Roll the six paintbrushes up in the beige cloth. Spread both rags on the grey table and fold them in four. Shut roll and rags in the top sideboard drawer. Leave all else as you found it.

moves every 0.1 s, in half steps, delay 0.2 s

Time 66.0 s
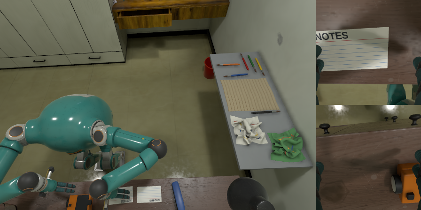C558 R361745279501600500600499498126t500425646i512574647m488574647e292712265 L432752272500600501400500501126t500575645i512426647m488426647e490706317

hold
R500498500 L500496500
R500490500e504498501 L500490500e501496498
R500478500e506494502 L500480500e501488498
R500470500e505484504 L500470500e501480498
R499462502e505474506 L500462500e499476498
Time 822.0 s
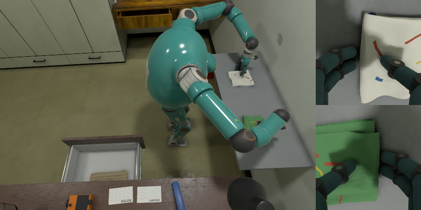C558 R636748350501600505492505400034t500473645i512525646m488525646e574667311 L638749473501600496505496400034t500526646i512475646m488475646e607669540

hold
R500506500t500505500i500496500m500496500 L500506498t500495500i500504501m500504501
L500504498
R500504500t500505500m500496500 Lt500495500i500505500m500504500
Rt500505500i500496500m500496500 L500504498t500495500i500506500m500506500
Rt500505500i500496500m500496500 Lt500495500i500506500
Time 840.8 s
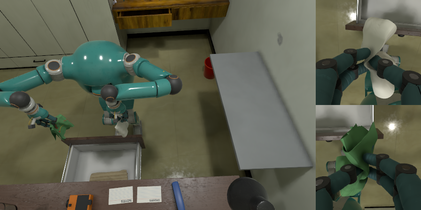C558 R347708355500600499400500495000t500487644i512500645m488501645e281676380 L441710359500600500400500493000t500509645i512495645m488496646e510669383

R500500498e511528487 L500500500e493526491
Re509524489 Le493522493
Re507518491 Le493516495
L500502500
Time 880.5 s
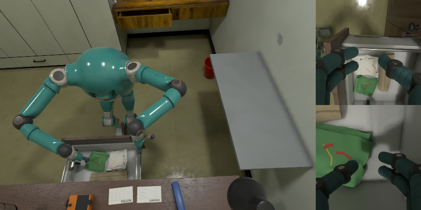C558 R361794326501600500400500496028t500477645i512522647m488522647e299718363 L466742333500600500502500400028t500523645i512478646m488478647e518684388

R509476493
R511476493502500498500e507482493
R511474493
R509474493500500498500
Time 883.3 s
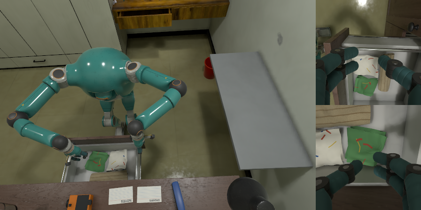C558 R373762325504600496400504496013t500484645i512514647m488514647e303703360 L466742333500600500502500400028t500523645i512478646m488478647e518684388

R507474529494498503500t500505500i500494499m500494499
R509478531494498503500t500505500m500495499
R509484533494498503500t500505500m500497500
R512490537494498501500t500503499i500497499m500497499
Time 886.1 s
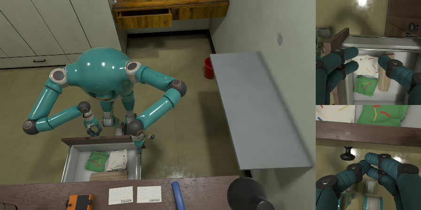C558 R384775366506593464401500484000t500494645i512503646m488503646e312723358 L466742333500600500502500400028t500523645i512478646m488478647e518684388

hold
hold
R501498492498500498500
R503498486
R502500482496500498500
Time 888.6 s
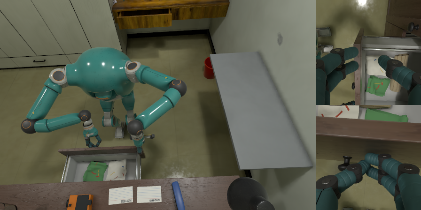C558 R385778345509583445401500484000t500494645i512503645m488503646e307724360 L466742333500600500502500400028t500523645i512478646m488478647e518684388

R506498457488500497500
R506496457488500497500
R506496457488500497500
R506496457487500495500e500494500
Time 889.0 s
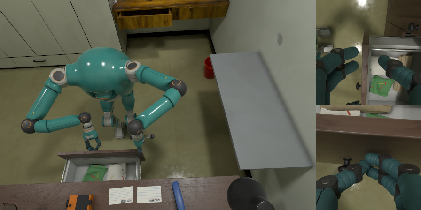C558 R385779340510579439401500484000t500494645i512503645m488503646e307724360 L466742334500600500502500400028t500523645i512478646m488478647e518684388

R505496455485500495500
R505496455486500497500
R505496455488502497500
R506496457488502497500
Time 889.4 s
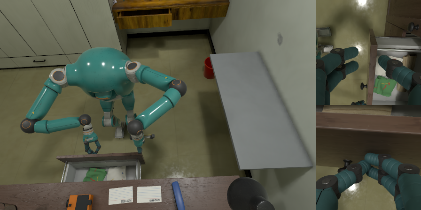C558 R385779334512574434401500483000t500494645i512503645m488503646e306724361 L466742334500600500502500400028t500523645i512478646m488478647e518684388

R508494457488500497500
R508494457488500497500
R506496457488500497500
R504496457488500497500e504490496
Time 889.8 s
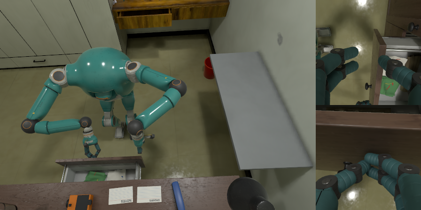C558 R386779329512569429401500484000t500494645i512503645m488503646e306726361 L466742333500600500502500400028t500523645i512478646m488478647e518684388

R506496457490500497500e509478491
R510496457490500497500e522450480
R508496457488500497500e539418470
R508496459490500499500e555398466
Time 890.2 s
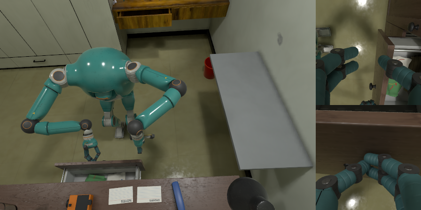C558 R386780323513564424401501484000t500494645i512502644m488503646e306724360 L466742334500600500502500400028t500523645i512478646m488478647e518684388

R506496459490500499500e567394471
R506498459490500497500e580396478
R504496457490502499500e589402485
R504496457492502499500e598412494 Le500496502
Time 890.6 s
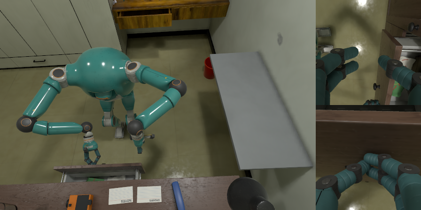C558 R387780318514559420401501483000t500494645i512502644m488503646e317705354 L466742334500600500502500400028t500523645i512478646m488478647e518684388

R502494456492502499500e601422504
R501494454492502499500e593440509
R503492453490502499500e584458512
R504492455t500502499e570470513
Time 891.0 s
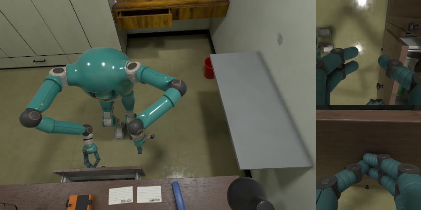C558 R387780313515555418401501483000t500494645i512500643m488503646e337687353 L466741333500600499502499400028t500523645i512478646m488478647e518683388

R504490457492502499500i500503503e549476511
R504490457e531490507
R506490457t500502499
R506490459494502501500
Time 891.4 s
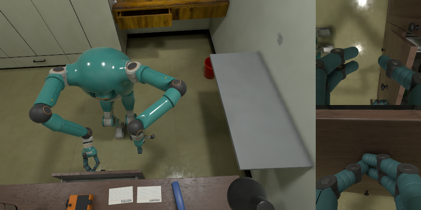C558 R387780308515551416401501483000t500493645i512500643m488503646e351681355 L466742333500600500502500400028t500523645i512478646m488478647e518683388

R506490459
R506490461494502499500
R506490461494502499500
R506490461494502499500
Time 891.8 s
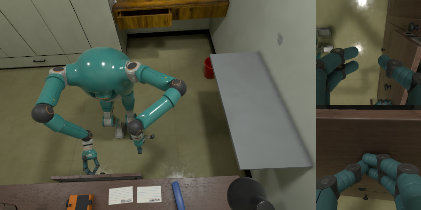C558 R387780304514550415401500484000t500493645i512500643m488503646e353681355 L466742333500600500502500400028t500523645i512478646m488478647e518683388

R506490463t500501499
R505488469
Ri500503502
hold
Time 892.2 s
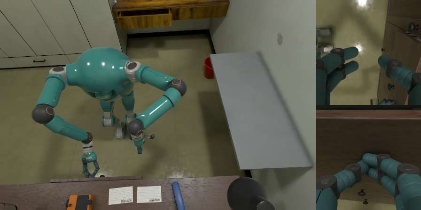C558 R387780300513549414401500485000t500493645i512500643m488503646e353683355 L466742333500600500502500400028t500523645i512478646m488478647e518683388

Rm500499500
R504490479
R504490478
R505490473i500504503
R505490471
R505490471
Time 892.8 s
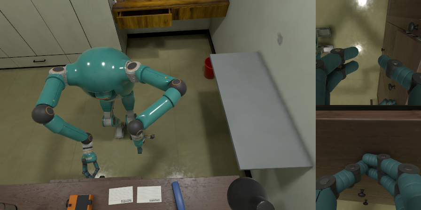C558 R388780299513549414401500485000t500493644i512500642m488502646e352683355 L466742333500600500502500400028t500523645i512478646m488478647e518683388

R503490474
R503490474
R505490471
R505488471
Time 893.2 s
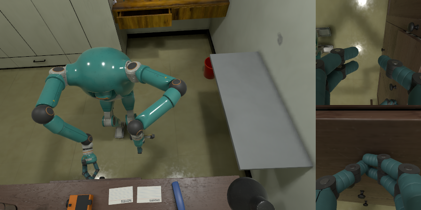C558 R388780298513549414401500485000t500493644i512500642m488502646e352683354 L466742333500600500502500400028t500523645i512478646m488478647e518683388

R505488471
R505488471
R505488471
R503490474
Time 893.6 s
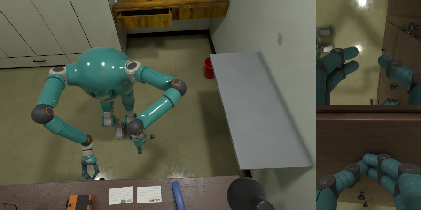C558 R388780296513549414401500485000t500493644i512500642m488502646e352683354 L466742333500600500502500400028t500523645i512478646m488478647e518683388

R503490474
R505490473
R505490471t500501500
R505490471
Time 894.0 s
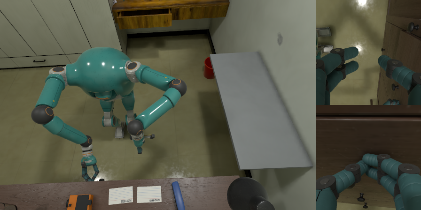C558 R388780295514549414401500485000t500493644i512500642m488502646e352683354 L466742333500600500502500400028t500523645i512478646m488478647e518683388

R503490474
R503488474
R503488474496500500500t500501499
R505488473
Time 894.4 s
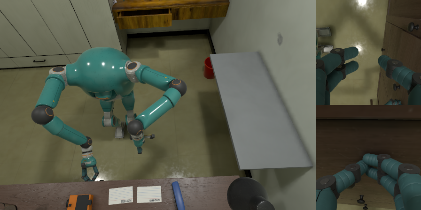C558 R388780293513549414401500485000t500493645i512501642m488502646e351684354 L466742333500600500502500400028t500523645i512478646m488478647e518683388

R503490474
R503490474
R503490474
R503490474
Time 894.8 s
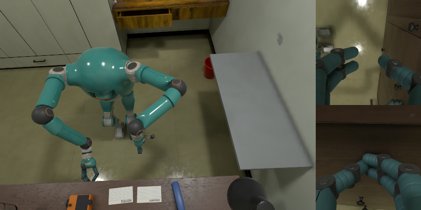C558 R388780292514548413401500484000t500493644i512500642m488502646e351684354 L466742333500600500502500400028t500523645i512478646m488478647e518683388

R505490471i500505504
R505490469
R507488467
R506488465
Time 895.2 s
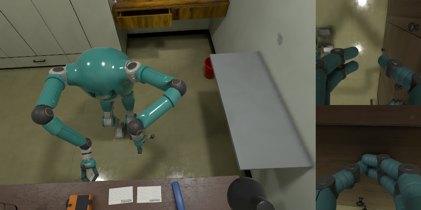C558 R388780291514548414401500484000t500492644i512499641m488502646e351684354 L466742334500600500502500400028t500523645i512478646m488478647e518683388

R506488463t500501500
R502502498500500500500t500504499i500504505m500497499
Rt500510496i500500504m500493497
Rt500515493i500494500m500490495
